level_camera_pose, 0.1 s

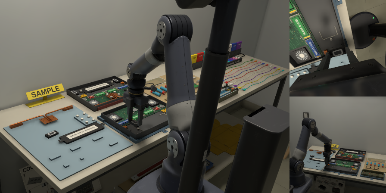R 34 725 1240, 6 100 -7, 70 -9 -71, 51. Base. Camera 809, 5 44 90, 99 -10 0
R508681560506600493570491429051 B500500500

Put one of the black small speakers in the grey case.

R509685560506600494571491430043
